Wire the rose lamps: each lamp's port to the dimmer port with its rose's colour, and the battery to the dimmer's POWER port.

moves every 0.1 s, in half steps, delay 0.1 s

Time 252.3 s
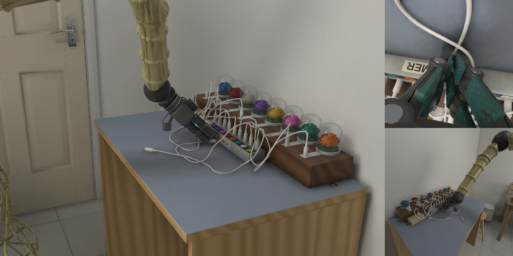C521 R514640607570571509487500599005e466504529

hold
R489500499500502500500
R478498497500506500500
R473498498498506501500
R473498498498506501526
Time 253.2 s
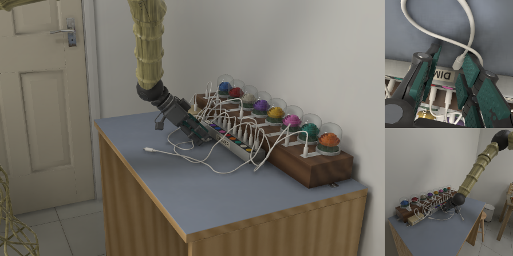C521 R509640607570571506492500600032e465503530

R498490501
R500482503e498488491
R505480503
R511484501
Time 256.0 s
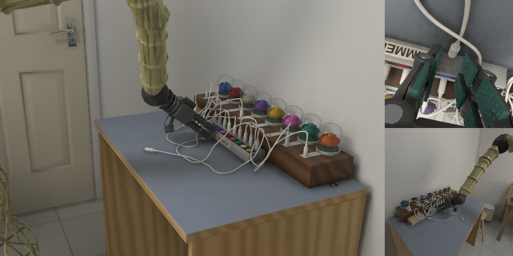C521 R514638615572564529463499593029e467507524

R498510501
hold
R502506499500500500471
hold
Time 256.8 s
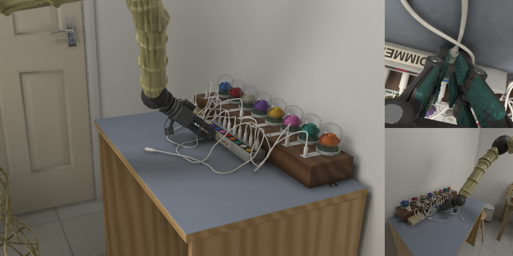C521 R514640615572563529463500593011e467509524

hold
hold
R496496501
R492486499498500501500
R489468496498500504500e494468492
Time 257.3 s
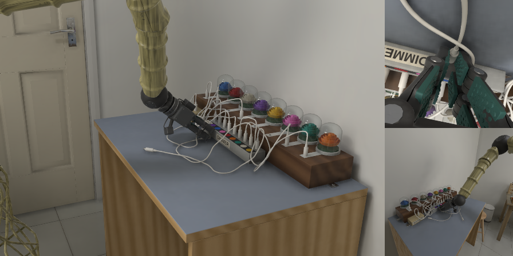C521 R513639615572563529463499593011e467509524

R486452495496502508500e488446494
R489444499494512518500e478418520
R491444505491524527500e468406553
R495446514492540529500e468420566
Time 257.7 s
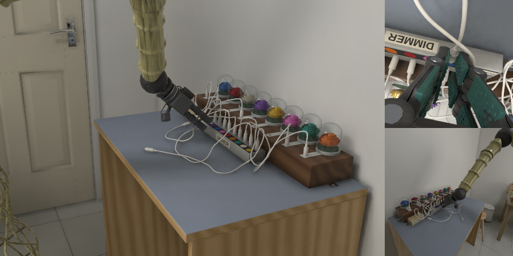C521 R511629614567571523469499595011e464497525

R497450515494554528500e478454556
R498454514495562527500e485476542
R501452514501568527500e490488533
R504448518505574529500e497502522
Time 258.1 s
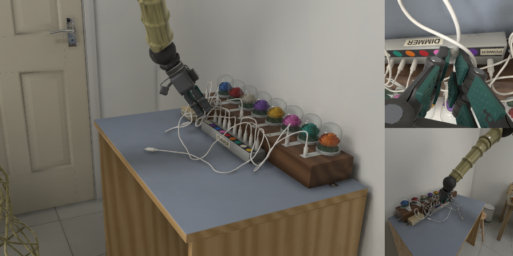C521 R510620617557582499503499600011e459486536

R507444522509580531500e504516512
R511446524515582532500e509524505
R515450526521584530500e512528499
R517454528524582524500e511528494
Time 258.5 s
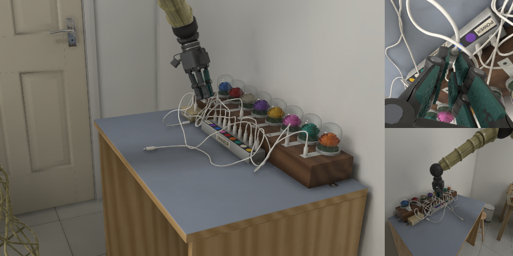C521 R512607622525595480564500577011e460488539

R518458529528582519500e510526487
R519466531530582515500e510522484
R526478533531582511500e510520480
R530492532534582504500e509516475
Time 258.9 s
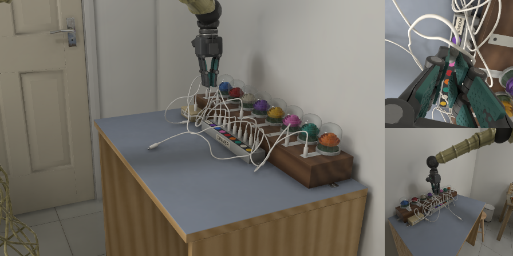C521 R516598628502600492597500524011e462493537

R528514526534582498500e507510469
R526528520533580494500e503500472
R522536516531578488500e498486484
R518540516529578485500e484458515
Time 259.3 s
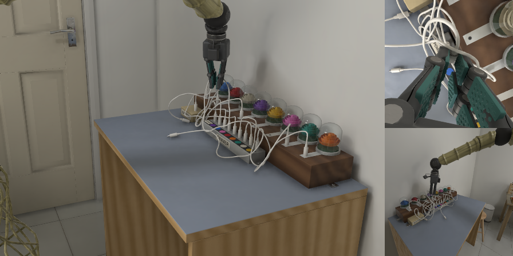C521 R523602634506599515593500463011e463496532

R512542516522574483500e464428574
R511540514515570483500e451424612
R513536513509560485500
R513534510504548492500
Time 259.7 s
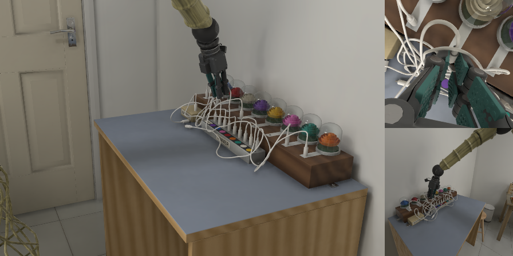C521 R526610637525594522564501423011e457484544

R511526504502530496500
R507518502500514497500
R501508502
hold
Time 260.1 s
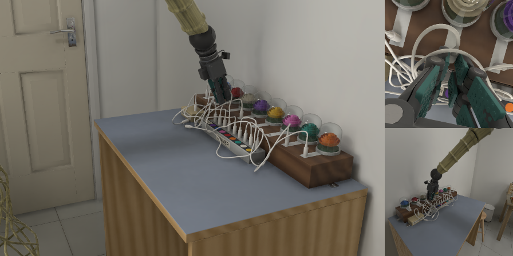C521 R528616638533593517543501410011e452482559

hold
hold
hold
R500500500
R501504502
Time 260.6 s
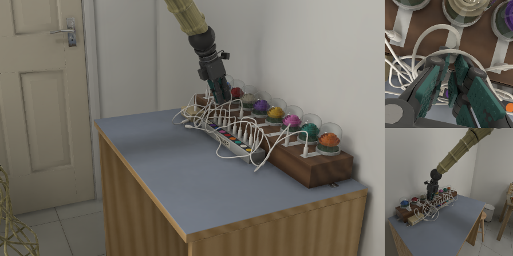C521 R528616639533593516543501410011e452482560

R505516503
R511526504
R516522508
R516516508
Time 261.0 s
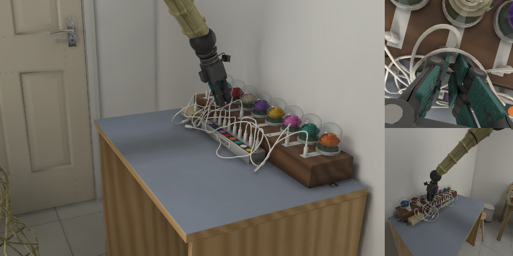C521 R529619639533593516543500410011e453485561

R511514504500500500500
R501516502
R498512501
R498510501500500503500
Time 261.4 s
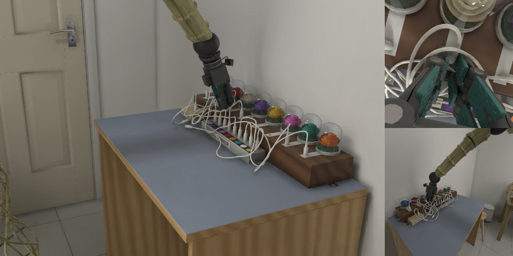C521 R532622640533593516543501410011e454489562

R496506498494500512500
R492504496490500520500
R488502494488500524500
R485502494487500525500e520542480
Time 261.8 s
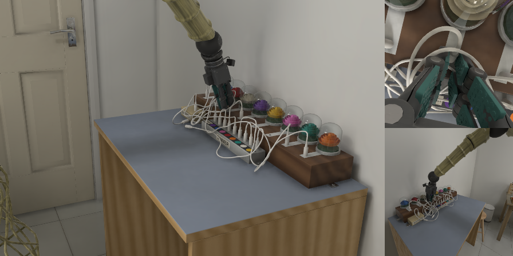C521 R531622640527595513543500410011e456493559

R488504494490500523500
R492506496492500519500
hold
R492506499
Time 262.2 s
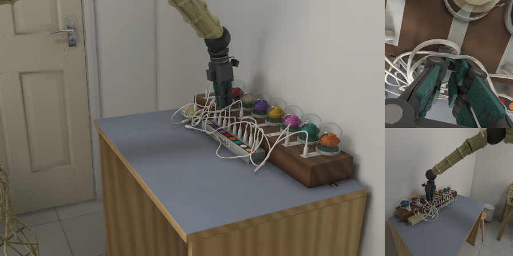C521 R530621639513599507543501410011e460499556

hold
hold
hold
R493512498502500496500
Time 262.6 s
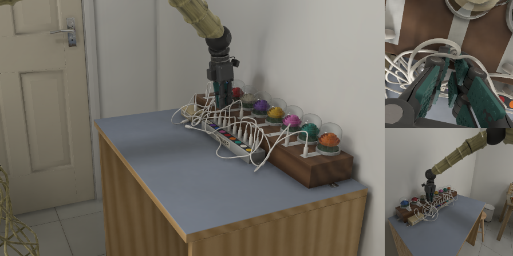C521 R530621639512599506543500410011e459500556

R492518496505500491500
R492520496504498492500
R493520498
R498520501497500505500
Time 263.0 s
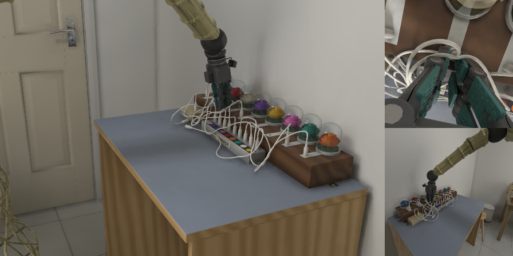C521 R529622639519598510543501410011e459496556

R502520503495500509500
R501526502498500507500
R498534501500500503500
R497536500
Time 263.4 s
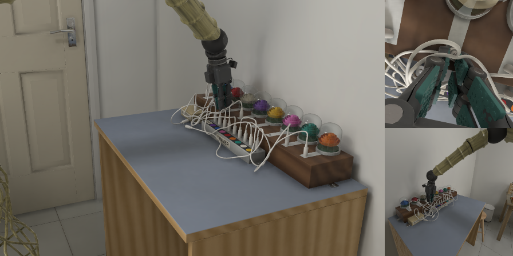C521 R529623639517598509543501410011e459498557

hold
hold
hold
R493522498500500503500
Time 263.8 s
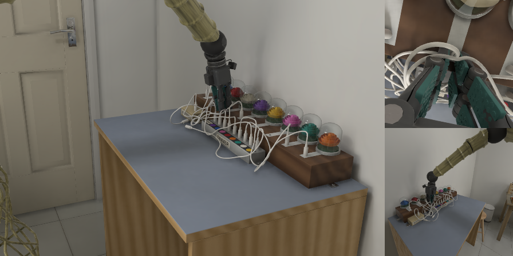C521 R529624639518598510543501410011e459498557

R492518496500500500500
R492520496
R493524498
R496526498495500507500
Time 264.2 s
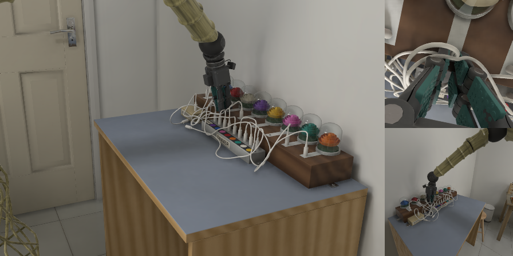C521 R529624639520597511543501410011e458496557

R498528501495500509500
hold
hold
R500512500496500508500
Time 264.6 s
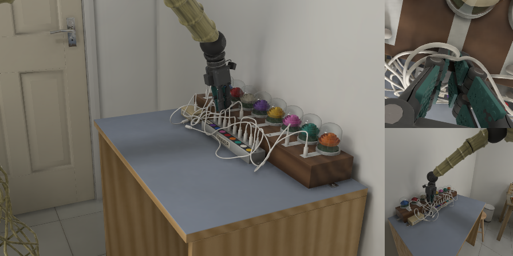C521 R529624639519598510543500410011e459498557

R500498500
R500496500498500507500
hold
R498496501
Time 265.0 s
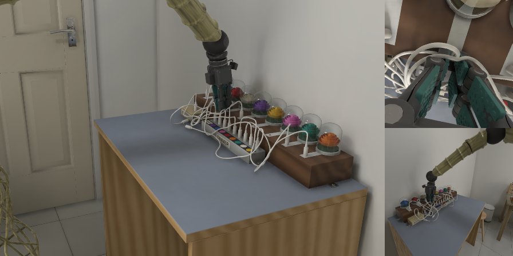C521 R530624639516598508543501410011e459499557

hold
R497496500500500500511
hold
hold
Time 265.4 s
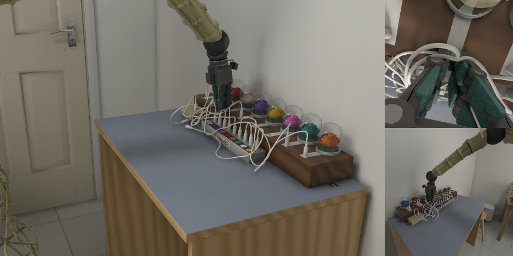C521 R530624639515599508543501410012e459499557

hold
hold
R497490500
R492478496e497482490
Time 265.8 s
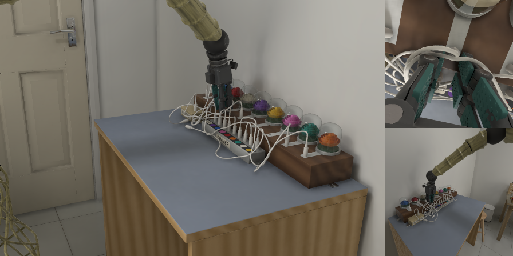C521 R529623639515599508543501410022e459499557

R483462491e494464482
R472452487e490448480
R464450483e487442480
R458460482e485446481
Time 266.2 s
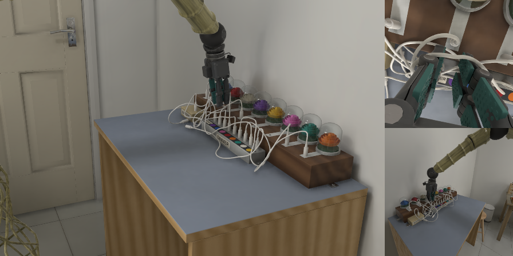C521 R526616637515599508543501410022e457491554

R454466483498508501500e481448489
R450472485497518505500
R447478493494536518500
R446486499492556532540
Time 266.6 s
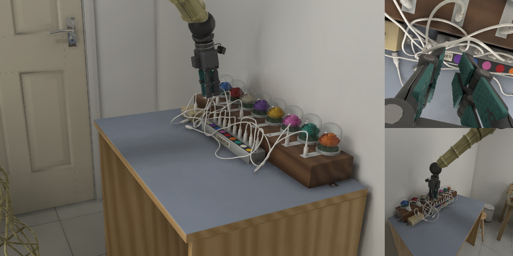C521 R516608634514599506537501407022e453479551

R448498505493566543540
R454510506498570550540e529552488
R461520505505572552528e538566465
R467528503512570551500
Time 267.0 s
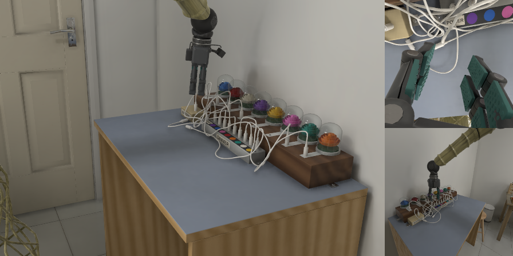C521 R505607634487599502492501400060e455482552

R476538501519570551500
R486544501524570547500
R499546498529568541500
R508540497531562534500e533586390
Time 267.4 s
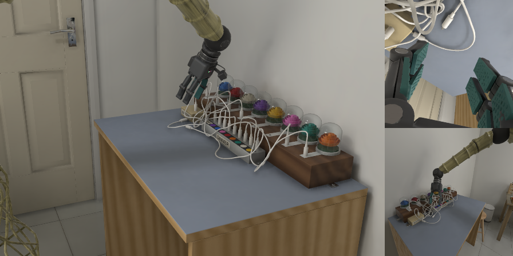C521 R499613635462589524448500415064e463497538

R509528495526546523500
R508518497518528514500
R503508500511514507500
hold
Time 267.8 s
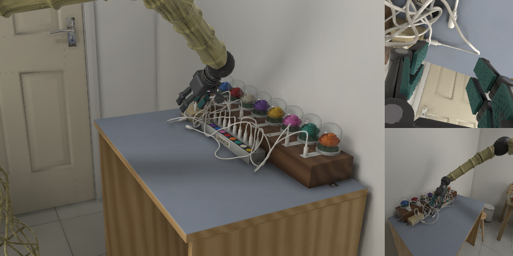C521 R501620634460572557418500443064e467511520

hold
hold
hold
hold
